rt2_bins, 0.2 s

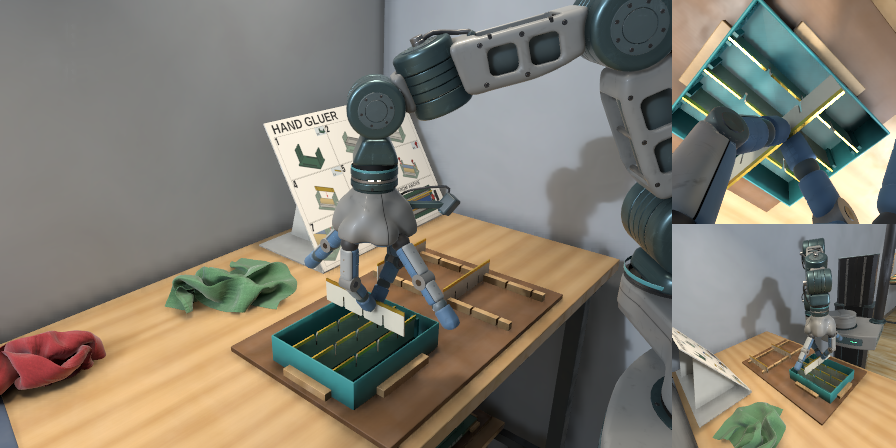R 482 55 105, -1 2 -100, 22 98 1, 0, tips 0 -7 156, 124 0 138, 0 9 157, -124 0 138. Camera 156 649 497, 50 -77 -38, -84 -54 -2

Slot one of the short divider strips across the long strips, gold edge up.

0 131 133 125 128 128 133 255 128 128 128 128 128 128 128 128 128 128 128 128
